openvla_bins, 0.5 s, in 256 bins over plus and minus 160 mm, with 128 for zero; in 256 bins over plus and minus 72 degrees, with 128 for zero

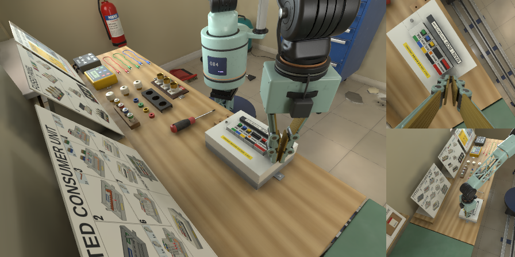R 222 65 552, 10 74 67, 99 -1 -13, 7. Base. Camera 534, -10 -73 -67

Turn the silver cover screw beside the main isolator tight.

124 127 130 135 185 180 7 128 128 128
